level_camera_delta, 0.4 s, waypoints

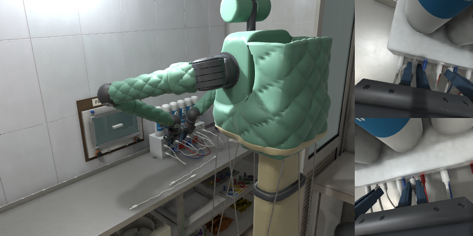R 0 775 1880, -39 90 18, 71 17 69, 12. L -80 775 1803, -17 90 40, 71 -17 68, 12. Base. Camera 880, -1 31 95, 100 4 0

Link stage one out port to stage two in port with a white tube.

R485495519504501504488 L482495515504499504488 B499500500
